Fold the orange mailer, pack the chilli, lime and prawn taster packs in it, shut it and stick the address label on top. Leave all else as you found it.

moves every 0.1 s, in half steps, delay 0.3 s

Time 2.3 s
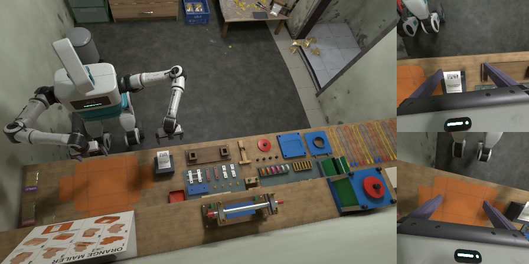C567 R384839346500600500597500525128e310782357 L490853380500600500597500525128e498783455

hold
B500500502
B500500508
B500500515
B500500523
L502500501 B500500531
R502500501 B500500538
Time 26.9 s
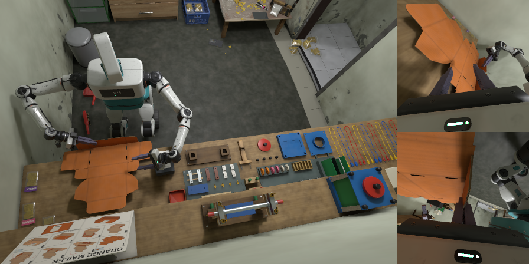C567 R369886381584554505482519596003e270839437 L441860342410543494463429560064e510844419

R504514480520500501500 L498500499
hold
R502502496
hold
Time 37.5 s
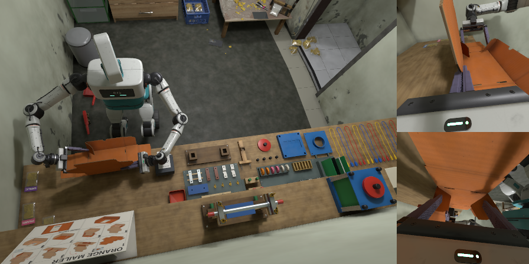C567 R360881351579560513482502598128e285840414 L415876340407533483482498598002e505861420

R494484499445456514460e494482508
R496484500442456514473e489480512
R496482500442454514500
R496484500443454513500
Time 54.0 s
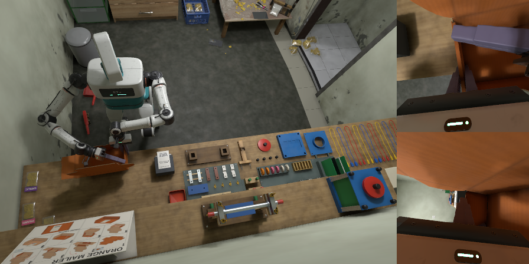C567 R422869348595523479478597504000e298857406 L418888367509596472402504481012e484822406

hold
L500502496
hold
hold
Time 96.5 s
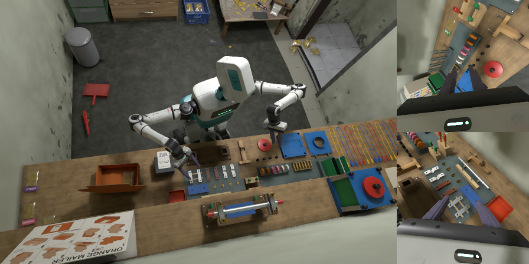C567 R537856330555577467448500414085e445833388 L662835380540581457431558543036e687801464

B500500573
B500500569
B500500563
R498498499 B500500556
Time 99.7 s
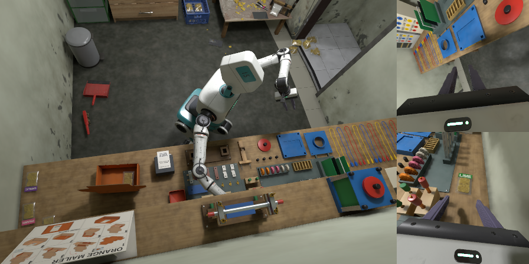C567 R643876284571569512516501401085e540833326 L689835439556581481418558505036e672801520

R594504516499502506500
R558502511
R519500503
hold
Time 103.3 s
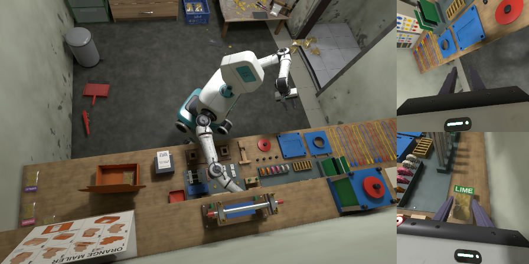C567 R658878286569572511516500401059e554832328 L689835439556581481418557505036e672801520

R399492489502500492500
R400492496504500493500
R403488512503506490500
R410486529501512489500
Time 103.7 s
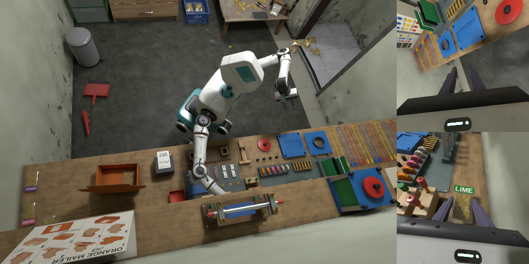C567 R632876282573567511516499401059e527834327 L689835439556581481418557505036e672801520

R417484549502518488500
R431480565502520488500
R449476579501516494500
R466472589502510501500e429498557
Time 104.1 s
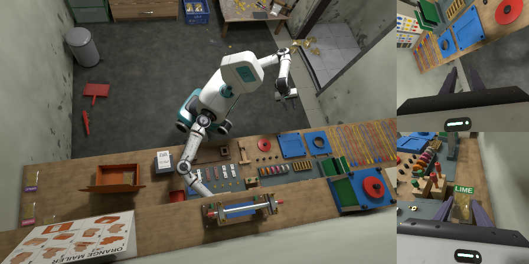C567 R611873286579561506509499400059e501834336 L689835439556581481418557505036e672801520

R484468594502504513500e460500537
R498466597503500520500
R508464595502500522500
R509464593501500523500
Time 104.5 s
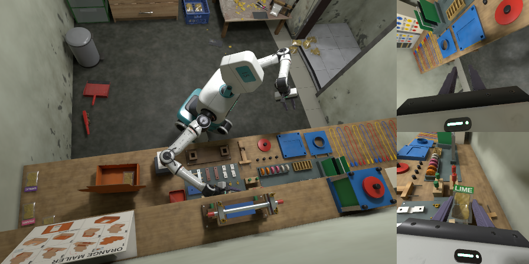C567 R601869301582558497497499400059e486834347 L689835439556581481418557505036e672801520

R511464594502500522500
R510468587503500520500
R506480553502498513500
R502494517
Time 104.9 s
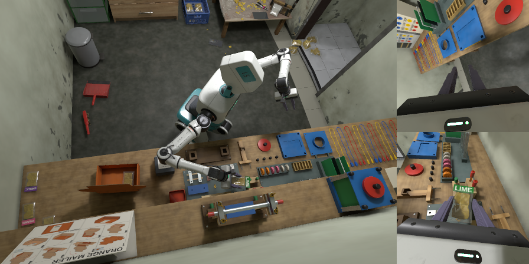C567 R602860325570572497496499400059e487832347 L689835439556581481418558505036e672801520

hold
hold
hold
B497500503
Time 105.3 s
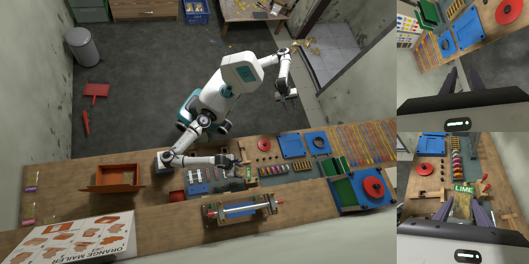C567 R603856334564577497496500400059e490832344 L689835439556581481418558505036e672801520

B491500508
B484500514
R499498502 B478500519
B472499524
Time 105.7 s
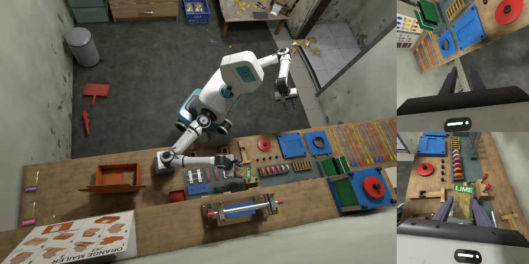C567 R603856334564577498497500400059e490832344 L688835439556581481418557504036e672801521

L499500502 B465499529
R500498500 B460499535
B455498539
R502500501 B451498543
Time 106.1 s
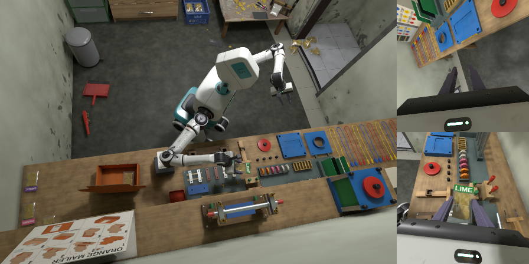C567 R602856343564577503504500400059e488832345 L680835454557581485418557499036e655801536

B446498547
B442497551
L499498502 B438497554
B436497556
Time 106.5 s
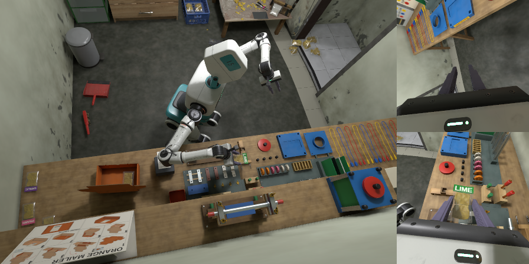C567 R599856360563577511516500401059e486832347 L662835479558581493419557489036e625801559

B433496558
R500500500 B431496560
B430496561
B429496562
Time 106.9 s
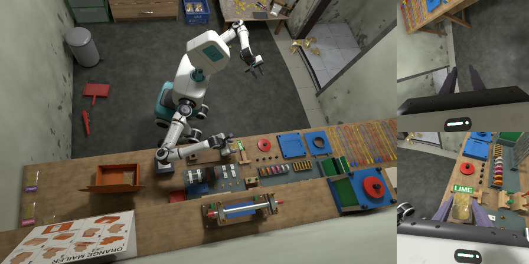C567 R591856381561577521533500406059e481832349 L633835509559581502422557475036e582801582

B429496562
B430496562
B431496561
B432496559
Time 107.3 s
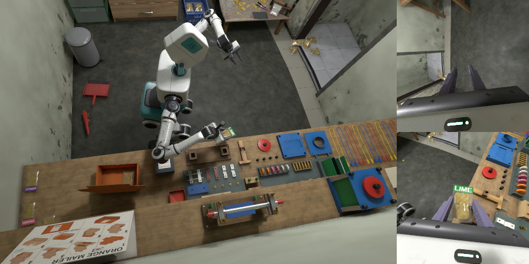C567 R577856402555577532550500413059e476832350 L594835536557581513428557461036e530801598

B434496557
B437497555
B440497553
B444497549
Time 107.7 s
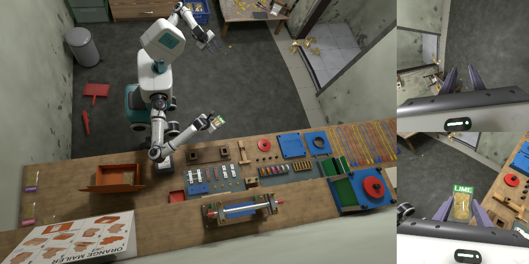C567 R561856420548577542565500424059e471832350 L552835555554581524437558448036e479801604

B448498545
B453499541
B458499537
B463499532
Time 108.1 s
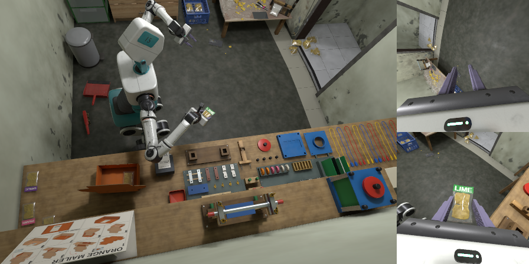C567 R546856431542577549575500434059e468832349 L518835563550581531445558440036e445801602

R501500498 B469499527
L503502499 B475499522
L503502499 B481499517
R501502498 B487500511
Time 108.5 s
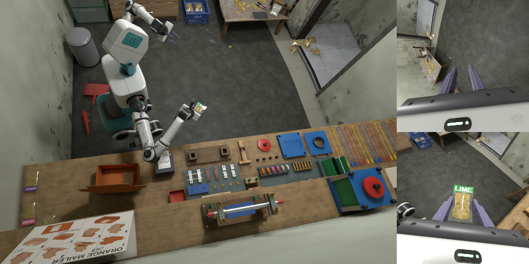C567 R531856440536577554583500444059e464832348 L487835567546581538453558433036e407801596

B494500505
L502500501 B499500500
B501500493
R500500500 B500500486
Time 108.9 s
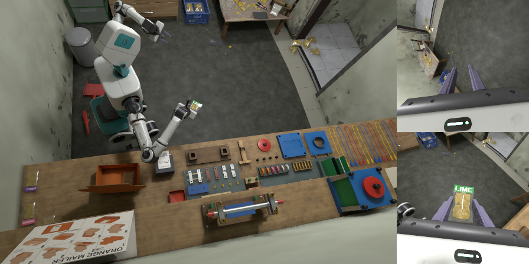C567 R526856442533577555586500448059e463832348 L477835567544581540456558431036e398801593

B500500480
L501500498 B500500474
R501500498500502500500 B500500467
B499500461
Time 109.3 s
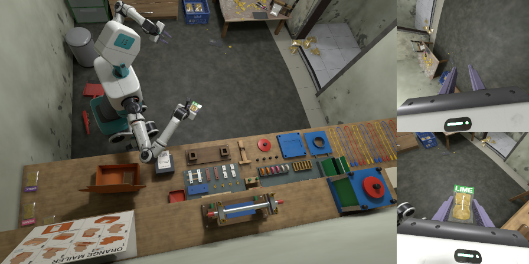C567 R526856439534577554585500447059e460832347 L479835566544581539455557432036e400801593

B499500455
B500500449
L501500498 B500500444
R498500499 B500500440
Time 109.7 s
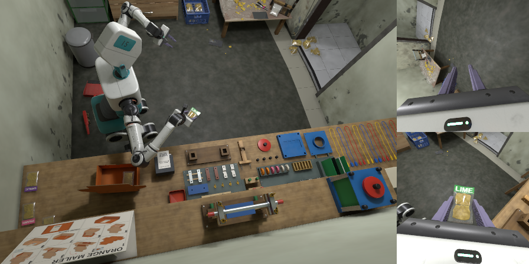C567 R522856426540577550578500438059e448832341 L488835557548581534448557437036e413801592

B500500436
B500500431
B500500427
B500500425
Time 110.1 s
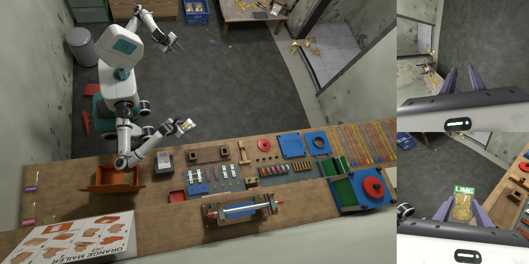C567 R513856405548577543567500425059e425832333 L502835539553581526438557446036e434801586

B500500423
B500500420
B500500418
B500500418
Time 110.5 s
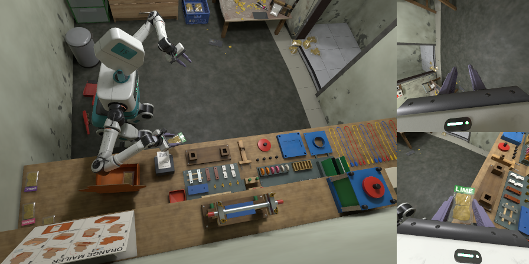C567 R496856380556577531548500412059e395832330 L515835513557581513428557461036e459801575

B500500418
B500500417
B500500418
B500500420
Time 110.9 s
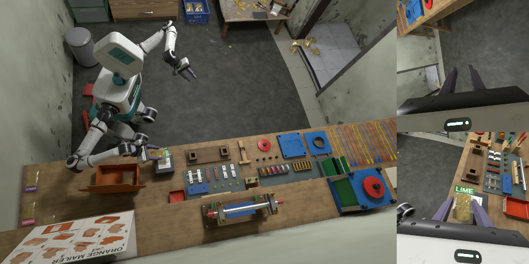C567 R471856357562577516525500403059e360832334 L523835482559581498420557481036e484801555

B500500421
B500500423
B500500426
B500500430
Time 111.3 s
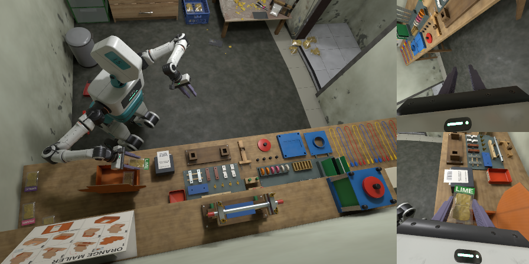C567 R437856340564577498497500400059e321832351 L522835445556581482418557504036e507801523

B500500434
B500500438
B500500442
B500500447
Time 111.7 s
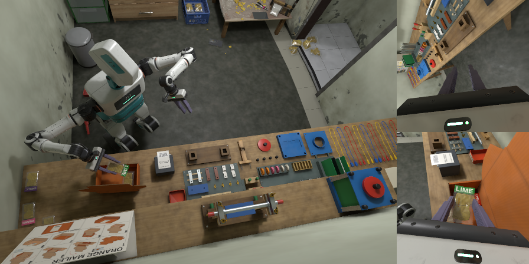C567 R411856334563577485477500403059e302832365 L515835420551581471421557520036e515801503

B500500453
B500500459
B500500464
R501500498 L502500501 B500500470
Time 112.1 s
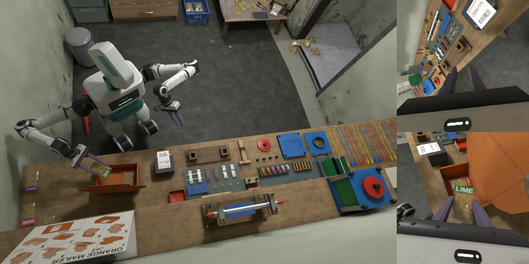C567 R387856333559577474459500409059e285832384 L504835399545581462426557534036e519801480

B500500477
B500500484
R502500501 L501500503 B500500490
hold
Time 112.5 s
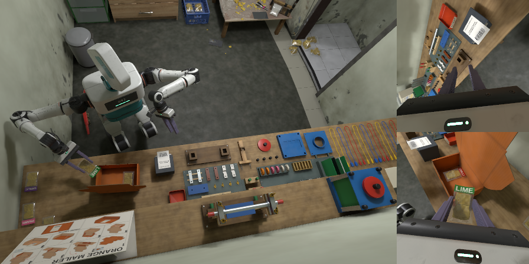C567 R371856335556576468449500414059e276832397 L496835387541581457430558543036e520801466

L500500500
hold
hold
R505500498500504500500
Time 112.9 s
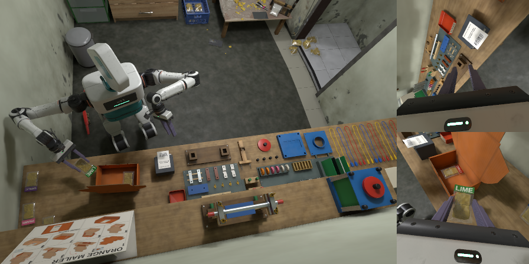C567 R367856336554577466446500416059e274832401 L493835384539581456432558545036e520801462

R532500487504526502500
R562502477507550504500
R578500469506562506500
R580498466504566505500
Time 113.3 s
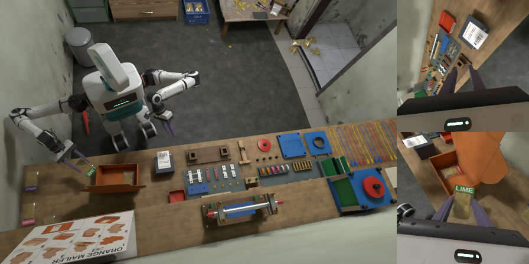C567 R368856335554577465445500416059e274832400 L493835384539581456432558545036e520801462

R579498467505568503500e645490364
R578502469505566503500e653478392
R571518474504558502500e634476427
R557540478504548502500e602476457
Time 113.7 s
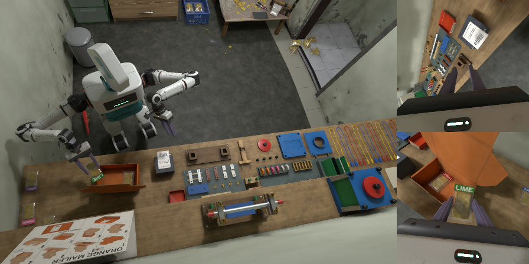C567 R385856328529581449412501452059e301832365 L493835383539581456432558545036e520801462

R534570484502528501500e548490483
R515594490500510500500e505520496
R504598493e491540500
R501586494e490536502
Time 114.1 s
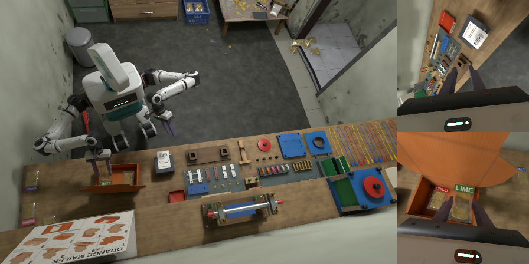C567 R398861323506583445401500488059e322828355 L493835383539581456432558545036e520801462

R502572492
R500558491501498498519
R498536495
hold
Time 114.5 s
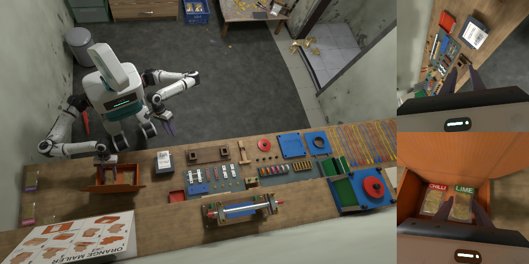C567 R400881321503583444400500493059e323833354 L493835383539581456432558545036e520801462

hold
hold
hold
R500460504
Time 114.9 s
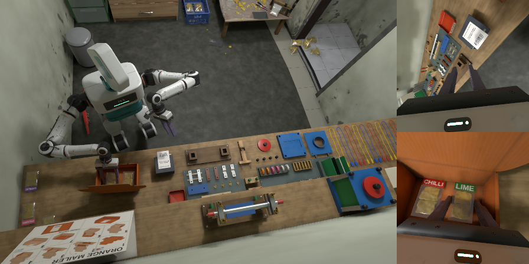C567 R400889320504583445400500492078e322837354 L493835383539581456432558545036e520801462

R501422507
R502406510
R496410512499500502507
R482416517
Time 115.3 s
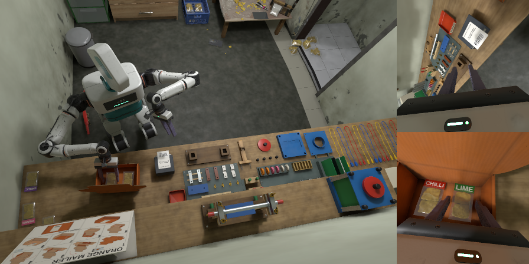C567 R400883320505583445400501492078e322836354 L493835383539581456432557545036e520801462

R473426522e481458510
R481456515e484466509
R493486505
hold
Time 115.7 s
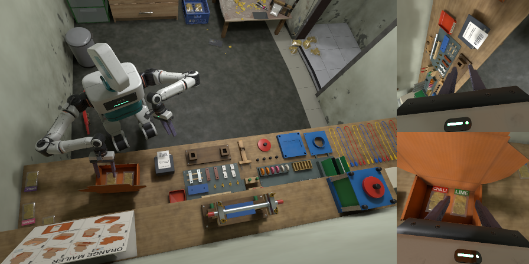C567 R397862324504583444400500492085e321825355 L493835383539581456432558545036e520801462

hold
hold
hold
B500500496
B501500485
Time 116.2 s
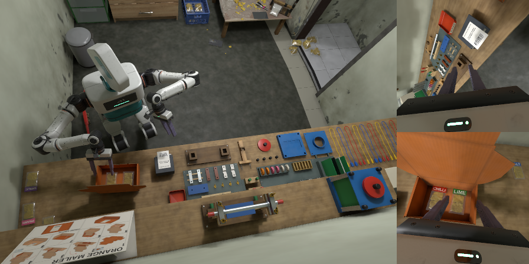C567 R396860325504583444400500492085e321824356 L493835383539581456432558545036e520801462

B501500469
R498500499 B501500454
L498500499 B502500443
R498500499 L498500499 B503500436
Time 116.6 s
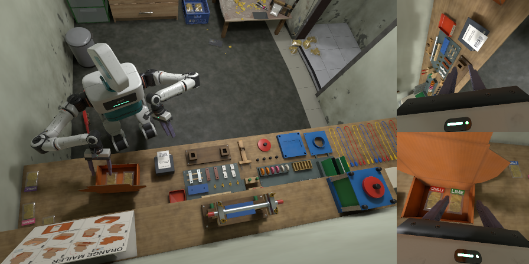C567 R391860325502583444400500496085e319824357 L491835380538581455433557547036e520801460

L499500497 B503500433
B502500435
R499500502 B501500442
B501500452
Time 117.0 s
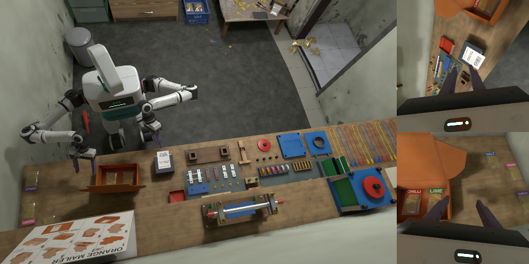C567 R366860327492583445401500514085e302824370 L474835363529581449443557558036e517801438

B501500466
R503500499 L502500501 B501500482
hold
R503498499 L504500502
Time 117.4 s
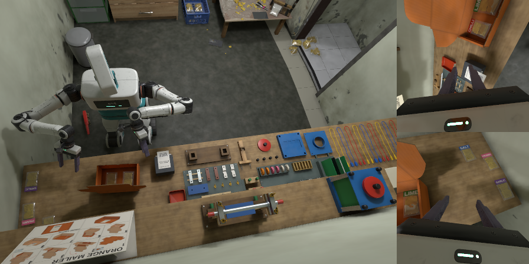C567 R342860334483583447405500531085e284824391 L454835350519581445454557568036e509801413

hold
hold
hold
R473504465497496501503 L504496480505506498500
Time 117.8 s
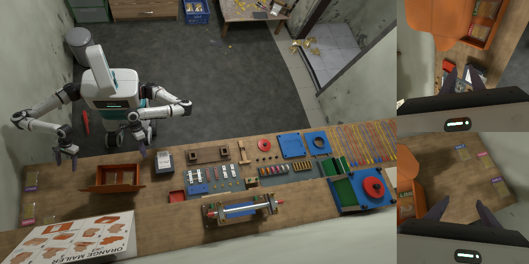C567 R341860334482583447405500532085e284824391 L454835350519581444454558568036e509801412

R445508430496490503500 L508494459513512498500
R433512417496488503500 L509494450515514497500
R435508418495488502500 L509492450514514496500
R434508419493490501500 L509492453514514496500
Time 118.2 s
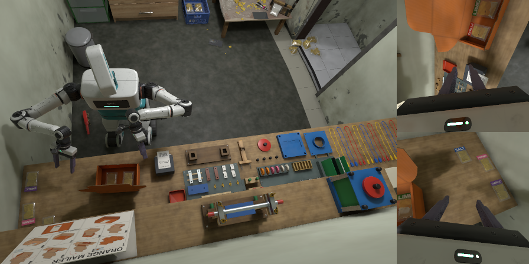C567 R335861326483582445404499528085e281825394 L455834345517583447458555572036e508802411

R432508418493490501500 L509494453514514496500
R435510418494488503500 L510492451513514498500
R435512418494488503500 L510490451513512498500
R435518418492488502500 L509492453514512496500
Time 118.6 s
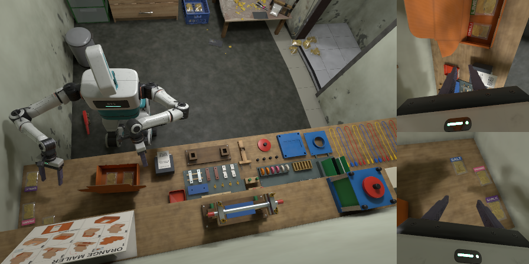C567 R323863311486580442402499522088e278828397 L457833336514588455467547581036e505802407

R437520419492488502500 L508492452512514495500
R439524420495490502500 L509492450512514495500
R440528420495490502500 L510492451513514498500
R440534422492488502500 L510492451513514498500
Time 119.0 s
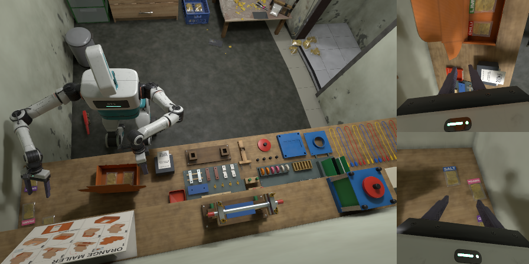C567 R308866292490578438401498513088e277831397 L459831325512592464476538589036e497801401

R443532429492490502500 L510492456511512497500
R465520456495494502500e519502481 L505494473506508497500e458496489
Le486496497
L503498499
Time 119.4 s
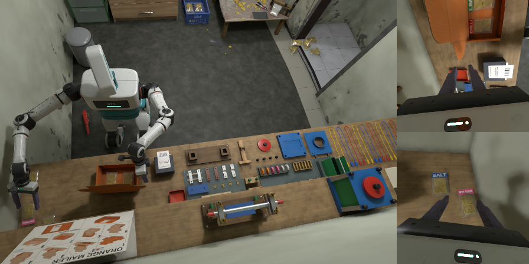C567 R293874273495575434400497504088e283835391 L461829313510596473488528595036e480799393

R501500498
hold
hold
hold
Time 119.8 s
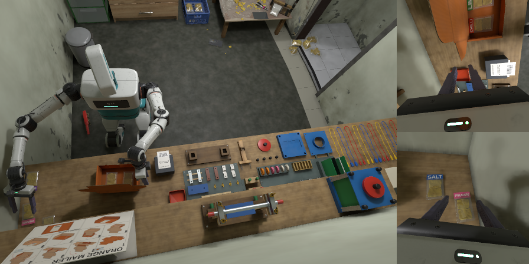C567 R292875272495574433400496503088e283835390 L461829312511596474490527596036e478798393

hold
L502500501
R503500499
hold
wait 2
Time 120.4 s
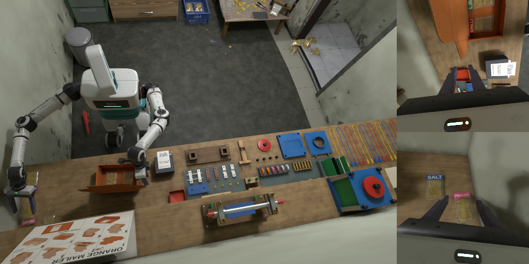C567 R292875271495574433400496503088e284835390 L462829312511596474489528596036e478798393

R495534497499502502497
R491568495497504501500
R491572495
R494552499
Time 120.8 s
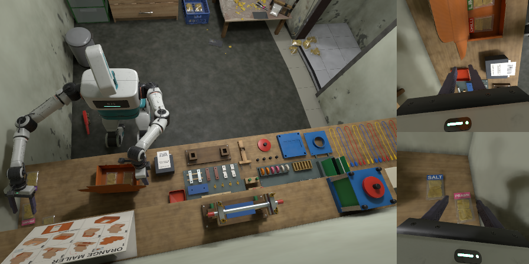C567 R292877271495574433400496504088e284836390 L462829313511596474489528596036e478798393

R497526501
hold
R500502500 L500500500
R500502500499500502474
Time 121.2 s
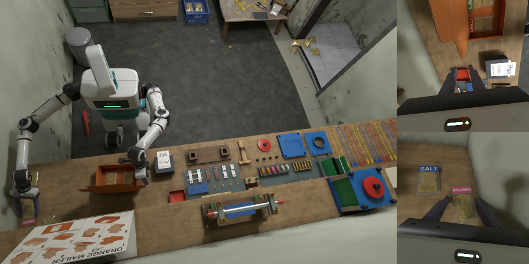C567 R291889271494573432400496505085e284841391 L462829312511596474489528596036e478798393

hold
hold
R498502499502500501497
hold
